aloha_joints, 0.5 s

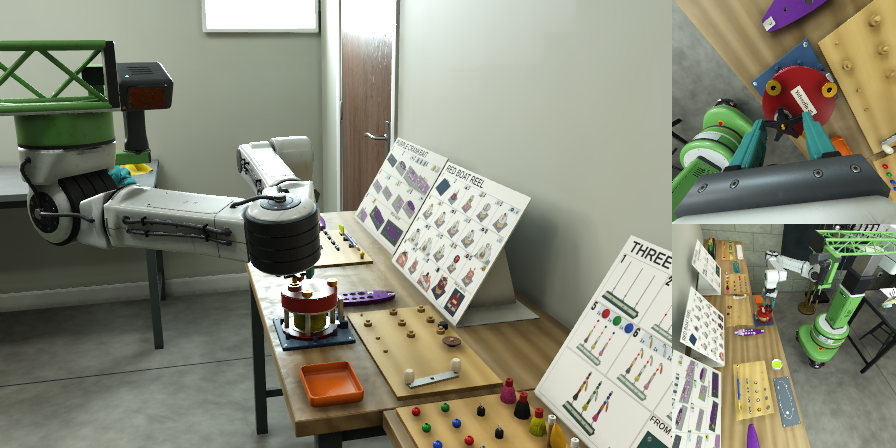R joints 50 88 -81 138 95 -98 -149, 710 64 136, 0 0 -100, 85 -53 0, 51. Torso joints 320. Base. Camera 372 -1070 564, 34 90 -27, 94 -35 -1
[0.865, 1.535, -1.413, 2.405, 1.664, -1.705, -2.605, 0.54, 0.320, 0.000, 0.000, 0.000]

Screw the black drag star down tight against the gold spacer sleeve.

[0.869, 1.520, -1.436, 2.411, 1.637, -1.700, -2.605, 0.44, 0.320, 0.000, 0.000, 0.000]
